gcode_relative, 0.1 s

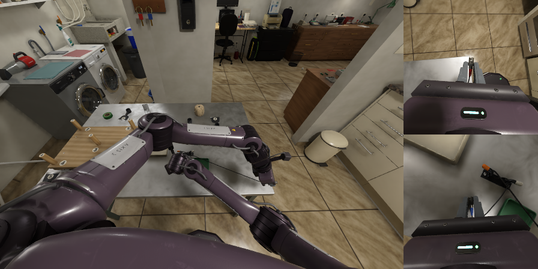R 454 214 28, 40 26 -88, 66 -74 9, 12. L 419 -235 110, -6 -56 -82, -100 -3 9, 12. Base. Head 12 49. Camera 133 15 683, 64 13 -75, 20 -98 0

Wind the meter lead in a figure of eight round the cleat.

T1 G91 G1 X0.0 Y0.0 Z0.0 A0.0 B0.0 C0.0 S0.0
T2 G91 G1 X10.4 Y9.5 Z-2.9 A0.7 B-0.7 C2.3 S0.4
